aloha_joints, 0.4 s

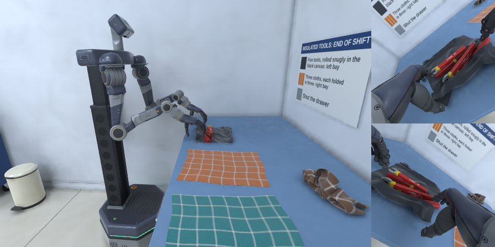R joints 38 4 -52 108 -3 -59 14, 501 -111 874, 24 11 -97, 97 6 25, 84, tips 15 -2 125, 21 95 127, 4 97 125, -12 96 122, -28 96 106. L joints 39 16 -63 105 -1 -69 27, 503 98 873, 14 -8 -99, -99 5 -14, 78, tips 15 -1 125, 21 -92 126, 4 -95 125, -12 -93 122, -28 -94 108. Torso joints 602. Base. Camera 587 -1226 1282, -12 95 -30, 99 12 -4
[0.681, 0.284, -1.104, 1.832, -0.014, -1.208, 0.477, 0.81, 0.015, -0.001, 0.125, 0.021, -0.092, 0.126, 0.004, -0.095, 0.125, -0.012, -0.093, 0.122, -0.028, -0.094, 0.108, 0.672, 0.065, -0.916, 1.884, -0.047, -1.028, 0.236, 0.87, 0.015, -0.002, 0.125, 0.021, 0.095, 0.127, 0.004, 0.097, 0.125, -0.012, 0.096, 0.122, -0.028, 0.096, 0.106, 0.602, 0.000, 0.000, 0.000]

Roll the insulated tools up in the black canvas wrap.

[0.573, 0.417, -1.054, 1.744, 0.090, -1.334, 0.550, 0.69, 0.015, -0.005, 0.125, 0.021, -0.086, 0.126, 0.004, -0.087, 0.125, -0.012, -0.087, 0.122, -0.027, -0.087, 0.109, 0.651, 0.121, -0.917, 1.920, -0.019, -1.148, 0.272, 0.74, 0.015, 0.006, 0.125, 0.021, 0.095, 0.126, 0.004, 0.090, 0.125, -0.012, 0.091, 0.122, -0.028, 0.092, 0.108, 0.602, 0.000, 0.000, 0.000]
